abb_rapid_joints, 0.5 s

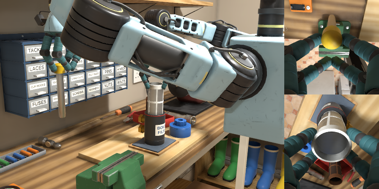R joints 100 30 -83 102 -78 100 -139, 431 -68 245, 0 1 -100, 84 53 0, 38, tips 19 -27 130, 19 28 131, -19 27 131, -19 -27 131. L joints 125 56 -99 89 -70 110 -51, 466 304 350, 0 -1 -100, 5 -100 1, 22, tips 19 19 131, 19 -19 131, -19 -6 127, -19 6 127. Torso joints 730. Base. Camera -144 830 474, 56 -79 -24, -82 -58 1
T_ROB_R: MoveAbsJ [100.2,30.0,-82.5,102.1,-78.5,99.9,-138.7], vmax, fine, tool0;
T_ROB_R: g_MoveTo 38.4;
T_ROB_R: Set_thumb [19.4,-27.0,130.1];
T_ROB_R: Set_index [18.6,27.6,130.7];
T_ROB_R: Set_middle [-18.6,27.4,130.7];
T_ROB_R: Set_ring [-18.6,-27.5,130.7];
T_ROB_L: MoveAbsJ [125.4,55.6,-99.1,89.3,-69.8,109.9,-51.4], vmax, fine, tool0;
T_ROB_L: g_MoveTo 21.6;
T_ROB_L: Set_thumb [18.9,19.0,130.6];
T_ROB_L: Set_index [18.6,-18.8,131.0];
T_ROB_L: Set_middle [-18.6,-6.3,126.7];
T_ROB_L: Set_ring [-18.6,5.9,126.8];
Set_torso [729.7];
Set_base [0.0,0.0,0.0];

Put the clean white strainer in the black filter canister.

T_ROB_R: MoveAbsJ [93.9,31.3,-87.0,105.5,-85.3,93.6,-137.9], vmax, fine, tool0;
T_ROB_R: g_MoveTo 23.6;
T_ROB_R: Set_thumb [19.1,-13.5,126.8];
T_ROB_R: Set_index [19.6,4.6,123.7];
T_ROB_R: Set_middle [-17.6,5.3,123.8];
T_ROB_R: Set_ring [-17.6,-4.6,123.8];
T_ROB_L: MoveAbsJ [125.5,55.6,-99.1,89.3,-69.8,110.0,-51.3], vmax, fine, tool0;
T_ROB_L: g_MoveTo 6.8;
T_ROB_L: Set_thumb [18.9,5.8,125.7];
T_ROB_L: Set_index [20.6,1.2,123.0];
T_ROB_L: Set_middle [-18.6,-0.5,124.1];
T_ROB_L: Set_ring [-18.6,-0.2,123.7];
Set_base [0.1,0.1,0.0];
